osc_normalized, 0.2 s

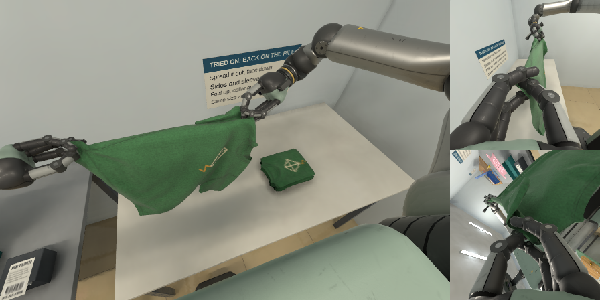R 489 -205 529, -28 88 -39, -49 -48 -73, 0, tips 0 6 141, 23 -14 139, 0 18 152, -23 -14 139. L 485 214 534, 23 -97 -10, -96 -21 -16, 0, tips 0 -5 142, 23 13 139, 0 -17 152, -23 13 140. Base. Head -18 50. Camera 121 -27 857, 61 -20 -77, -31 -95 0

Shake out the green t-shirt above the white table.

[0.121, 0.012, 0.087, 0.000, 0.000, 0.000, 1.00, 0.000, 0.000, 0.000, 0.000, 0.000, 0.000, 0.000, 0.000, 0.000, 0.000, 0.000, 0.000, 0.120, 0.014, 0.087, 0.000, 0.000, 0.000, 1.00, 0.000, 0.000, 0.000, 0.000, 0.000, 0.000, 0.000, 0.000, 0.000, 0.000, 0.000, 0.000, 0.000, 0.000, 0.000, 0.000, 0.000]
